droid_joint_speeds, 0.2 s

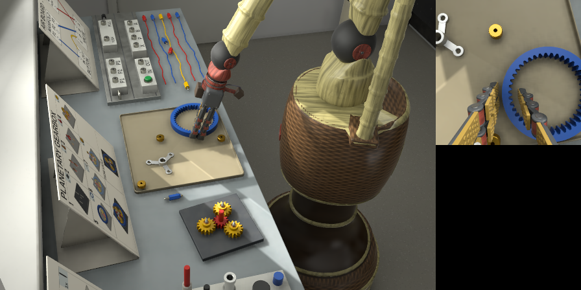R joints -20 -9 57 106 -9 11 14, 462 146 31, 26 6 -96, 23 -97 0, 32. Torso joints 141. Base. Camera 265 1357 1085, 8 -73 -67, -99 -14 4

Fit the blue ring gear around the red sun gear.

[0.00, 0.01, 0.00, -0.01, 0.00, 0.01, 0.00, 1.00, 0.000, 0.000, 0.000, 0.00]
